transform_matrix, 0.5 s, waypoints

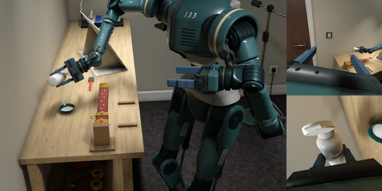R 486 -454 150, 94 -15 -31, -22 45 -87, 48. L 366 309 436, 67 -74 -7, -74 -66 -13, 110. Base. Camera 942 1068 890, -46 -75 -48, -85 53 -2
right matrix: -0.267 -0.218 0.939 0.486 -0.880 0.452 -0.145 -0.454 -0.392 -0.865 -0.313 0.150; gripper: 0.048
left matrix: -0.049 -0.743 0.667 0.366 -0.137 -0.657 -0.742 0.309 0.989 -0.128 -0.070 0.436; gripper: 0.110
base: 0.000 0.000 0.000

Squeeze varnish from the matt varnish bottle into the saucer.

right matrix: -0.342 -0.300 0.890 0.461 -0.939 0.138 -0.315 -0.504 -0.029 -0.944 -0.329 0.158; gripper: 0.046
left matrix: -0.050 -0.743 0.667 0.366 -0.137 -0.657 -0.741 0.309 0.989 -0.128 -0.069 0.436
